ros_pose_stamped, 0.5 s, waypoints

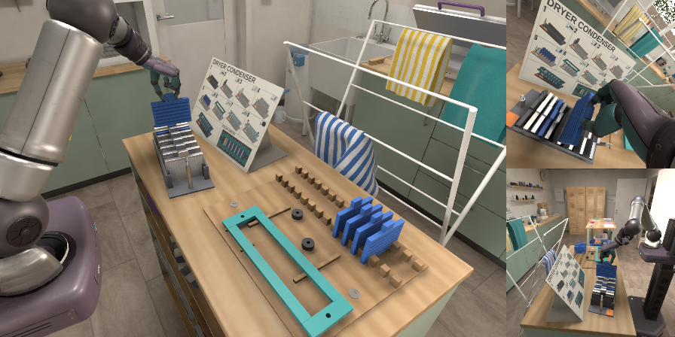R 430 477 241, 0 0 -100, 100 -7 0, 14, tips 15 26 124, 16 65 125, 7 45 62, -10 43 56, -22 42 51. Base. Camera 257 -480 639, 35 72 -59, 90 -44 0
pose: {position: {x: 0.4304, y: 0.4771, z: 0.2409}, orientation: {x: 0.730, y: 0.684, z: -0.002, w: 0.001}}
gripper: {position: 0.0143}
thumb: {thumb_x: 0.0149, thumb_y: 0.0259, thumb_z: 0.1242}
index: {index_x: 0.0156, index_y: 0.0652, index_z: 0.1252}
middle: {middle_x: 0.0067, middle_y: 0.0451, middle_z: 0.0624}
ring: {ring_x: -0.0104, ring_y: 0.0432, ring_z: 0.0557}
little: {little_x: -0.0218, little_y: 0.0415, little_z: 0.0513}
base: {forward: 0.0000, left: 0.0000, turn_left: 0.000}

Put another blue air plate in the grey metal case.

pose: {position: {x: 0.4284, y: 0.4825, z: 0.1696}, orientation: {x: 0.733, y: 0.680, z: 0.001, w: 0.002}}
gripper: {position: 0.0005}
thumb: {thumb_x: 0.0168, thumb_y: 0.0445, thumb_z: 0.1191}
index: {index_x: 0.0180, index_y: 0.0476, index_z: 0.1196}
middle: {middle_x: 0.0068, middle_y: 0.0451, middle_z: 0.0624}
ring: {ring_x: -0.0106, ring_y: 0.0436, ring_z: 0.0553}
little: {little_x: -0.0213, little_y: 0.0415, little_z: 0.0514}
base: {forward: -0.0001, left: 0.0001, turn_left: 0.000}
